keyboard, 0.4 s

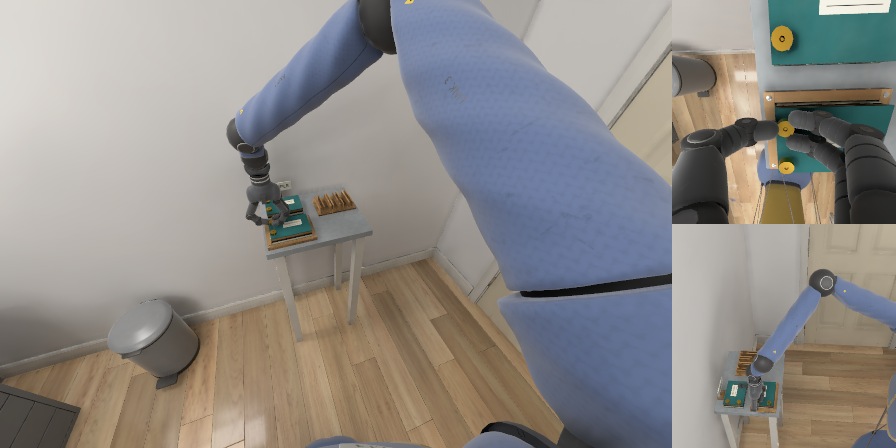R -243 544 642, 0 100 1, 97 0 23, 9, tips 0 -18 158, 15 14 160, -15 13 160. Base. Camera 588, 0 65 76, 100 0 0

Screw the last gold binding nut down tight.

> w1 e46 x9
